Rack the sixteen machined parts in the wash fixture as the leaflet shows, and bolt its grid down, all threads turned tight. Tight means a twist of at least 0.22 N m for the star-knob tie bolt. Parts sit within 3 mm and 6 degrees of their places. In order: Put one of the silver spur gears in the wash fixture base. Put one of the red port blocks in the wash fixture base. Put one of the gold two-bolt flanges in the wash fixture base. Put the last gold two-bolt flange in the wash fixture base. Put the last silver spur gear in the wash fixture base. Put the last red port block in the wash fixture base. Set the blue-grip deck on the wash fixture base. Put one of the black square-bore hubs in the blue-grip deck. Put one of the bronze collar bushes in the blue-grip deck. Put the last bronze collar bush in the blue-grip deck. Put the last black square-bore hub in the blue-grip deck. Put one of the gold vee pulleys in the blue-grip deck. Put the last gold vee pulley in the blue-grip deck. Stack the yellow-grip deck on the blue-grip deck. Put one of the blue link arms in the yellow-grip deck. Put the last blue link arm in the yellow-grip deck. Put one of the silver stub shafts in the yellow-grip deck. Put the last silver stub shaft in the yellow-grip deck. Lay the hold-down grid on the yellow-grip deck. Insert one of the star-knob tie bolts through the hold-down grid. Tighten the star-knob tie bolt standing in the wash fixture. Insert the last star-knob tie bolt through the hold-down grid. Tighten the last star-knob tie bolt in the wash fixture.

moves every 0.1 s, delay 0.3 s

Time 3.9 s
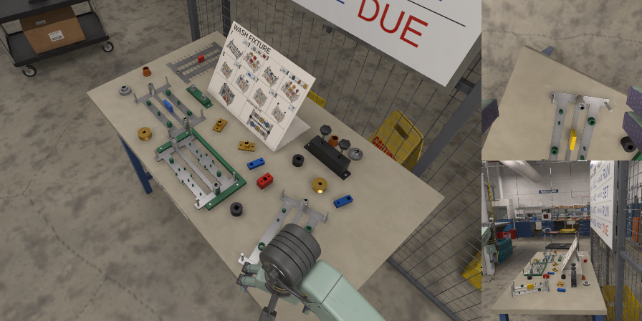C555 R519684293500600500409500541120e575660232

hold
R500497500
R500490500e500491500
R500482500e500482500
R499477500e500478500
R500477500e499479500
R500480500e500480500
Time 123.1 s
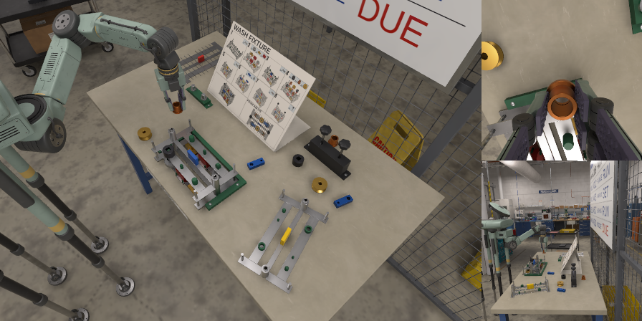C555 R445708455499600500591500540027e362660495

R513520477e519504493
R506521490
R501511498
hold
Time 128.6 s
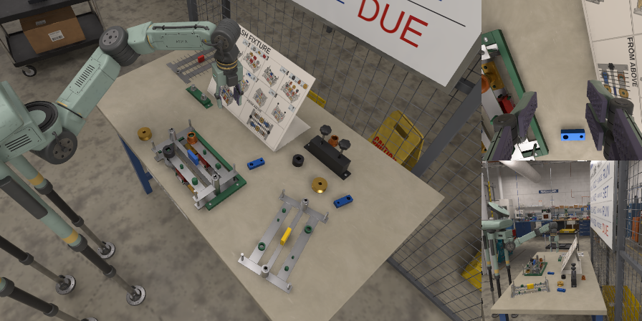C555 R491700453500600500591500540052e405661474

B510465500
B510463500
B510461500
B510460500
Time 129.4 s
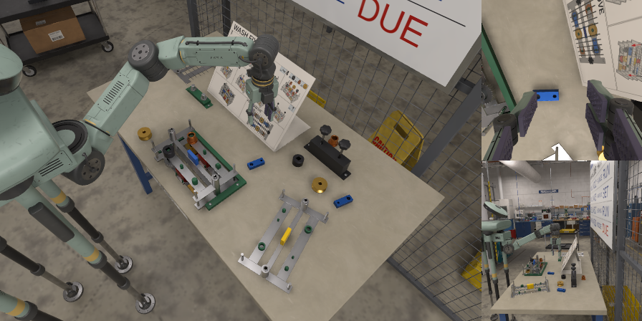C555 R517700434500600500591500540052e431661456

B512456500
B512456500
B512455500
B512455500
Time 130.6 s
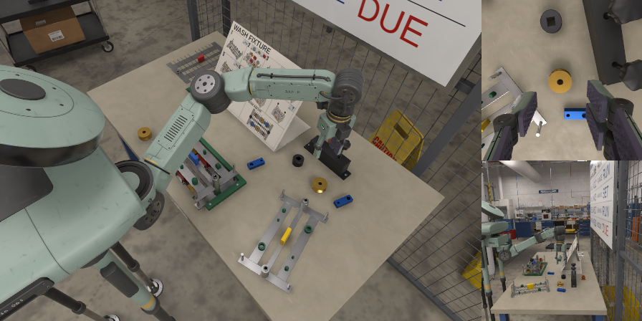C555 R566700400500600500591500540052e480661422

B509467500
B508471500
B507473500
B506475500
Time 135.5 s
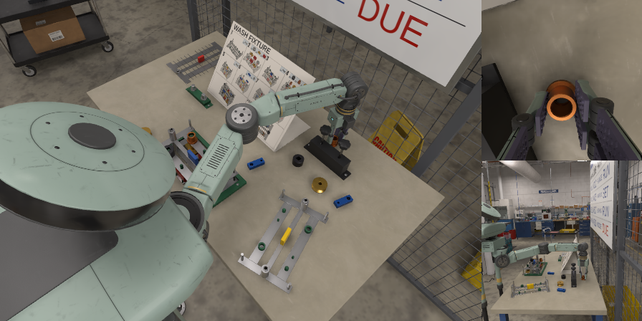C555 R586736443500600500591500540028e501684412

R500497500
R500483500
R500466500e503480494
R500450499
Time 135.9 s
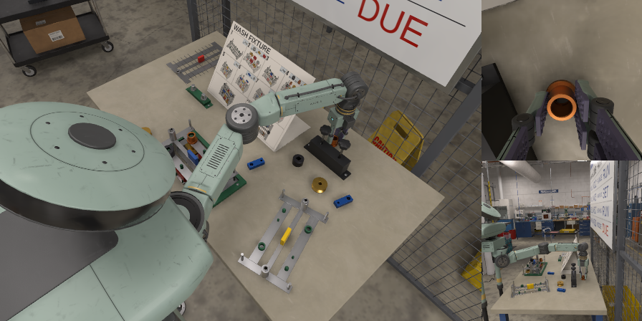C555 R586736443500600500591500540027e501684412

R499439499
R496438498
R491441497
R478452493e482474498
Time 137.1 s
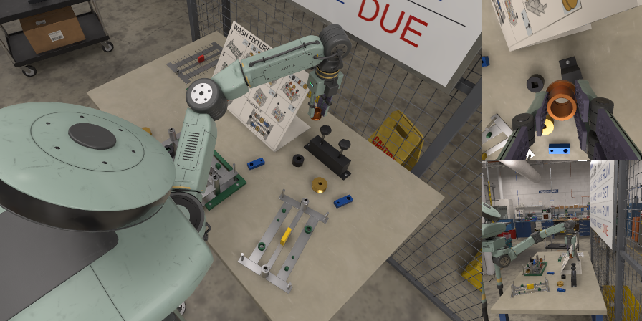C555 R557692434501600501591499540027e474661414

R443501483e445505490
R453501486e455505489
R464501490
R481500494
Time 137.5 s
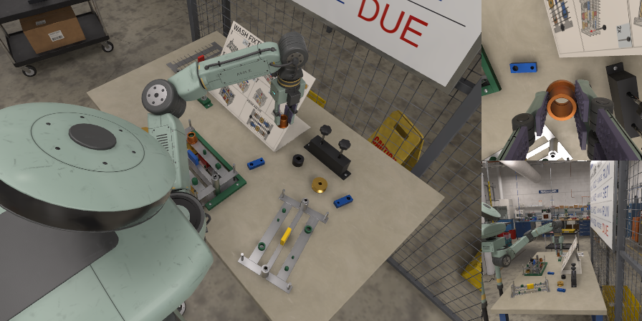C555 R530692426501600501591499540027e445661412

hold
hold
hold
B499500500
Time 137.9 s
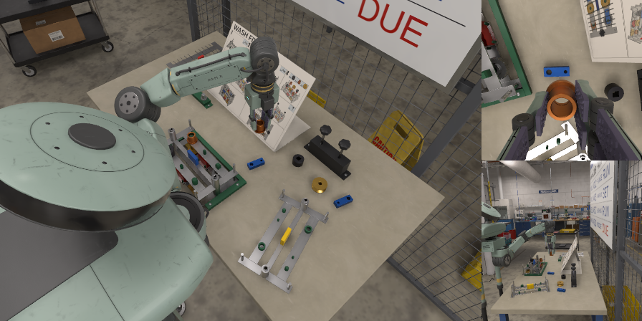C555 R514692421500600500591500540027e431663408

B491500500
R500500500 B477501499
B462501499
B451501499
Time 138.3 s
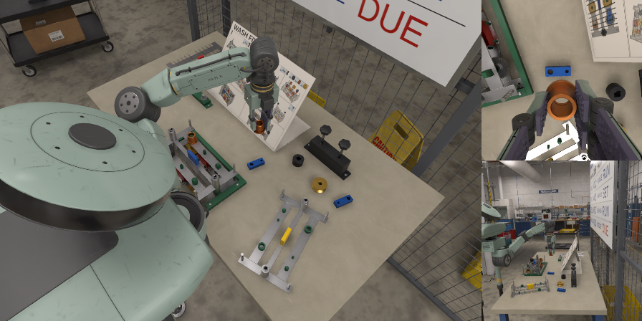C555 R514692421500600500591500540027e431663408

B445501498
B446501498
B454501498
B465500499
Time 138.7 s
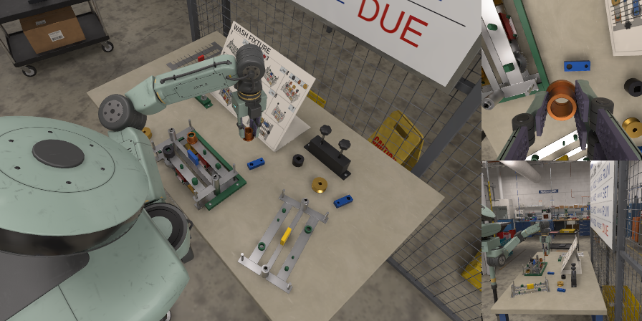C555 R503692412500600500592500540027e420663399

B481500500
hold
hold
hold
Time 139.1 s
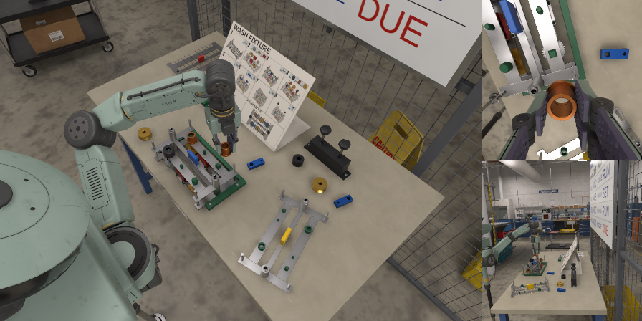C555 R487692398500600500592500540027e404663386

hold
hold
hold
hold
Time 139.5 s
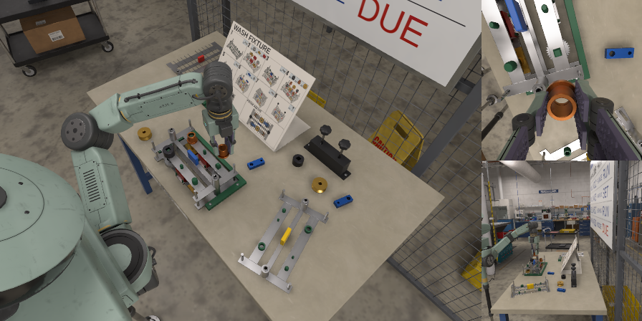C555 R487692398500600500592500540027e403663385

R485511496e483506495
R469524492e462503483
R456534489e450510477
R453538487500499500500e450523477
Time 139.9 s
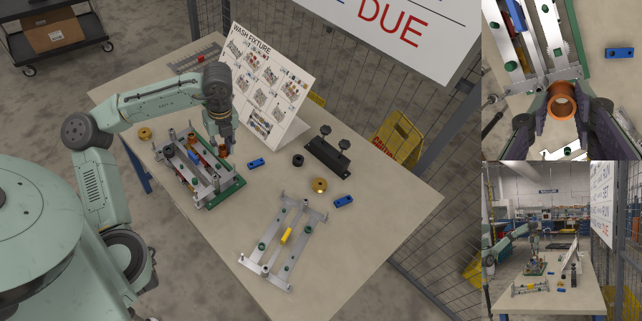C555 R486693397500600500592500540027e403663385

R463536489e461520479
R475530493e473503479
R488516497e487494486
R496505499
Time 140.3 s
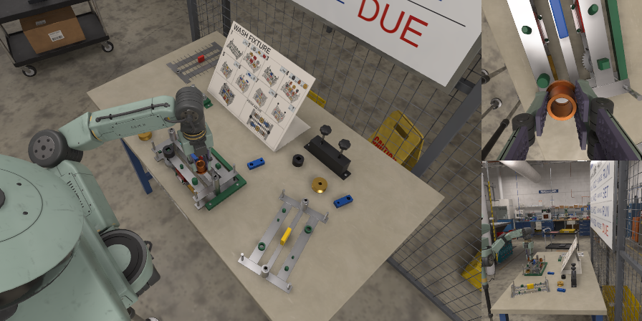C555 R467709392500600501591499541027e384669377

hold
hold
hold
hold
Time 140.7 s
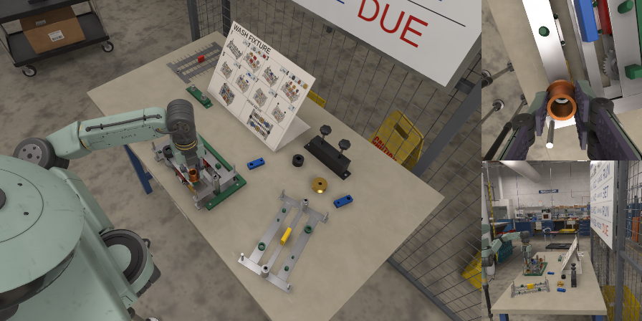C555 R463715391500600500591500540027e376670371

R501502499499500500500
R501504499
R500505499
R500505499
R500505500
R500505500
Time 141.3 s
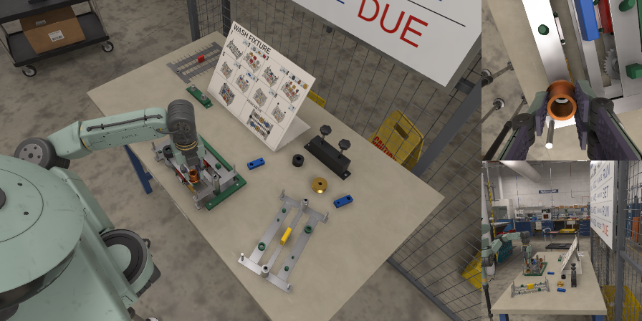C555 R463716391500600499591500540027e376670371

R500505500
R500506500
R500506500
R500505500
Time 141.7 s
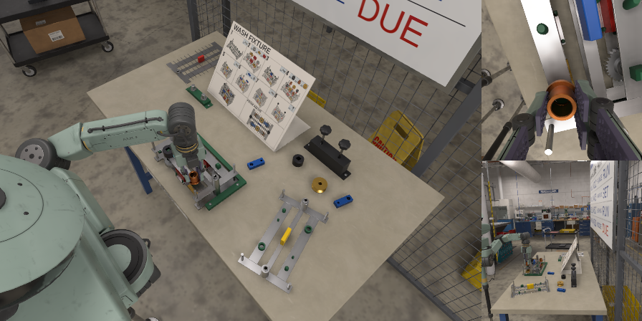C555 R463718391500600499591500540027e376672371

R500505500
R500505500e499499499
R500504500
hold
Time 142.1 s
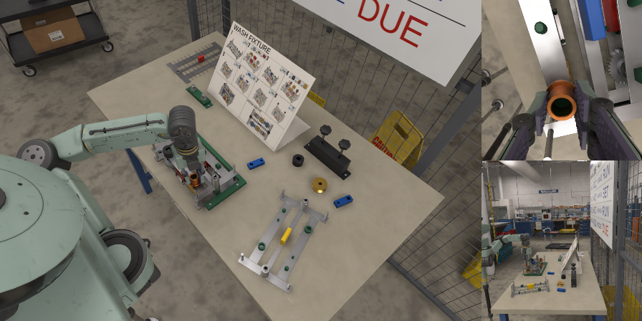C555 R463721391500600499591500540027e376673372

hold
R500501500500500500528
hold
hold
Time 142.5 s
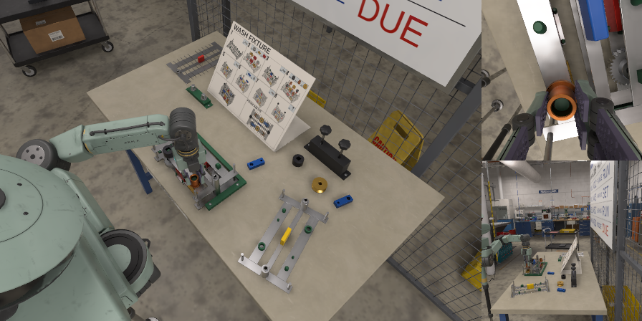C555 R463722391500600500591500540027e376673372

hold
hold
hold
R500493500
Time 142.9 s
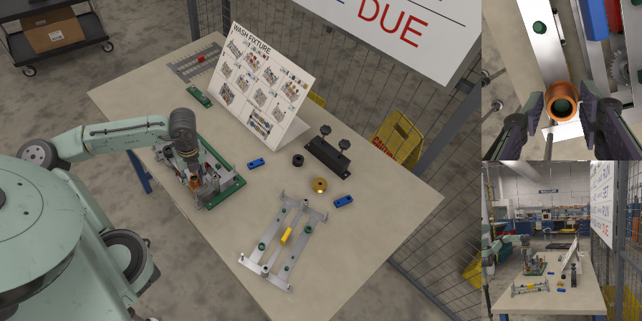C555 R463722391500600500591500541043e376673372

R502478500
R511469504e514482505
R529471510500498500500e530477515
R546479516500497500500e544479524
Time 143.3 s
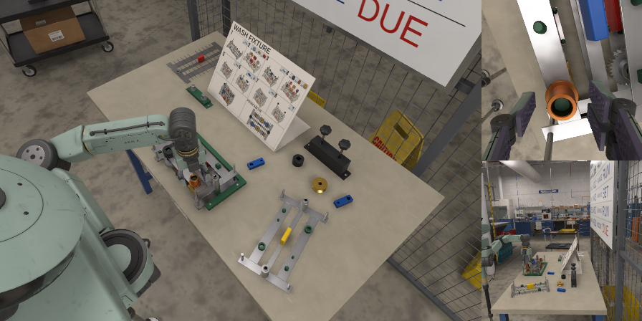C555 R463721391500600500591500540056e376673371

R556491519500497500500e552485528
R559500520501497500500e556491527
R560504520501496500500e557495523
R561504520501496499500e558498519
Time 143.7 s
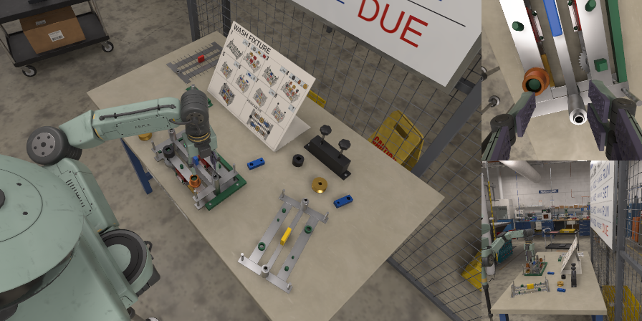C555 R475709395500600499590500543056e388664377

R561504520501496499500e559500516
R561504520501496499500e560502512
R559505520501496499500e560504507
R560505521501496499500e562507503
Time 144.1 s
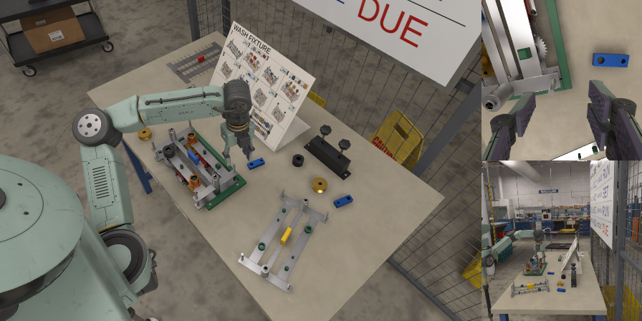C555 R501710403499600499588501547056e413661388

R560506521501496499500e564510499
R556512519502496499500e560512495
R548522516502497499500e552517494
R537529513501498499500e539520495
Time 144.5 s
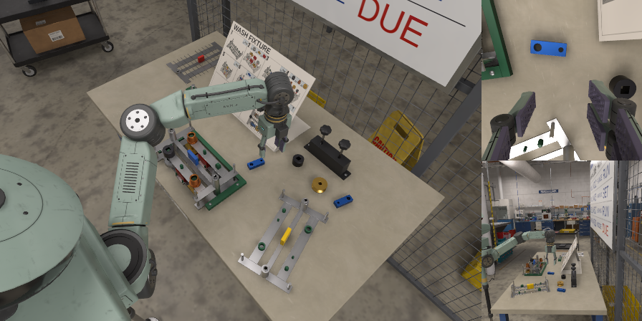C555 R528711412499600499585501553056e441663391

R521534508501498499500e521519500
R507527504e503513503
R501513501
R499503500
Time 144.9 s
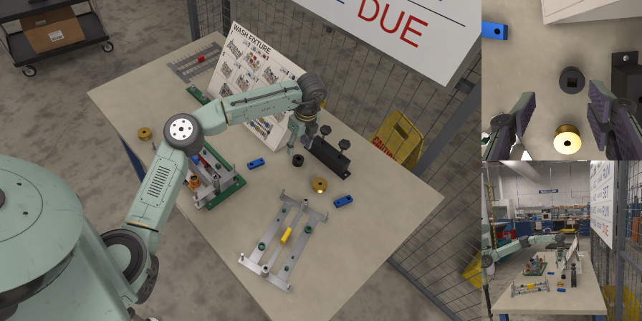C555 R549719419500600499582501557056e465670389

hold
hold
hold
R499512501
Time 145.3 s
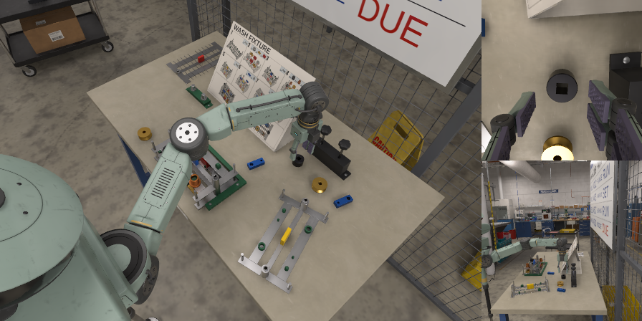C555 R551726420500600500582500557056e466674390

R499522501
R499525501
R500521500
R500512500
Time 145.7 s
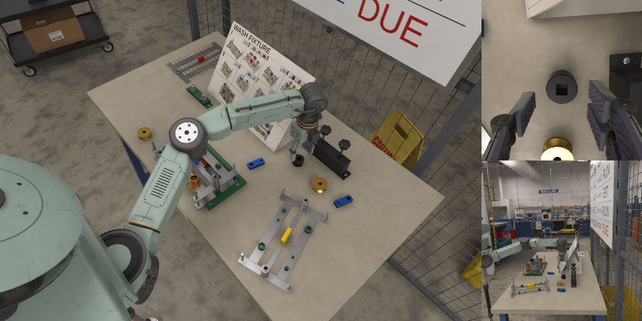C555 R551728420500600500582500557055e465675390

hold
hold
hold
hold
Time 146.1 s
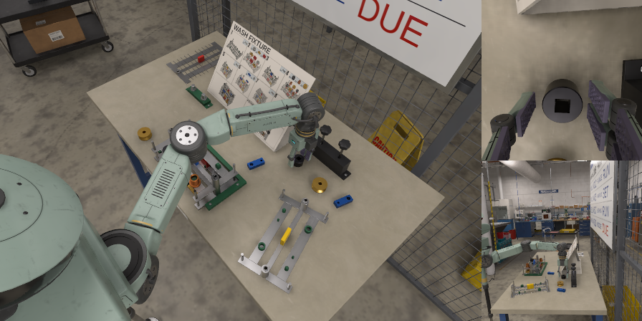C555 R551737420500600500582500558056e465679391

R500500499500500500474
hold
hold
hold
hold
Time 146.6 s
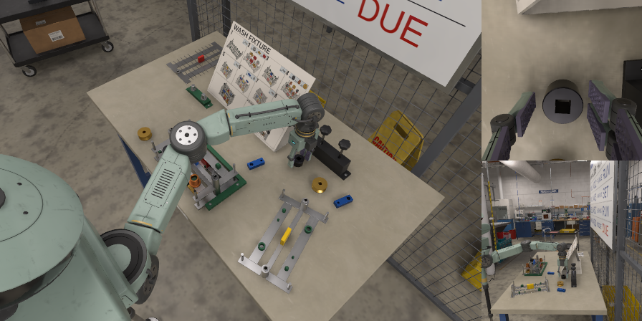C555 R550737420500600500582500557054e465679391

hold
hold
hold
R499498500
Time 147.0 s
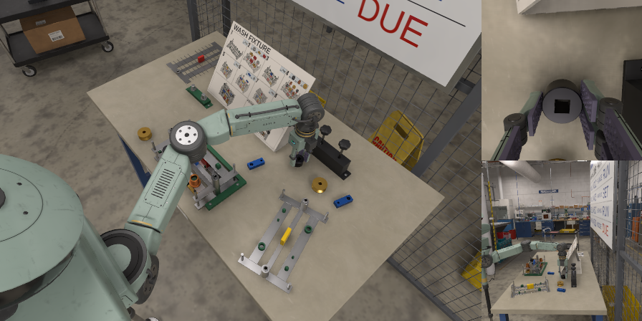C555 R550737420500600500582500557039e464679391

R493486499e494489500
R484472497e486480501
R467466493500498500500e466477504
R452467490e449477505
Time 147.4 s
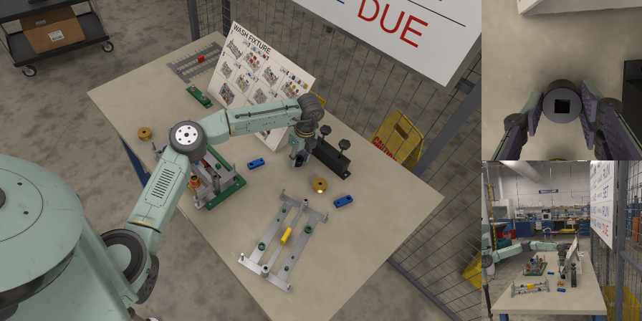C555 R550736420500600500582500557038e464679392

R445470489499497500500e442478502
R442471488499497501500e443481498
R443474488499497501500e445483494
R442475488499496501500e445484490
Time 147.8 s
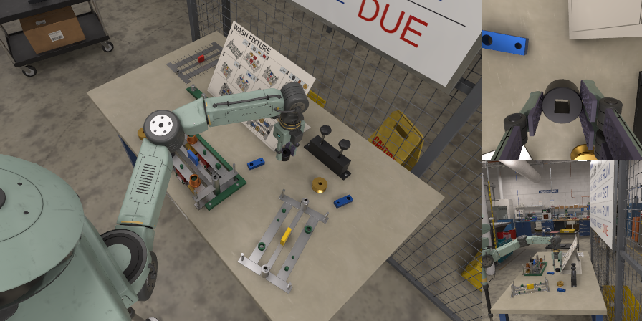C555 R534722417501600501581499559038e450670393

R441478487499496501500e445488487
R439483487499497501500e444504489
R440493488499498501500e445514489
R446505489498497501500e450512486
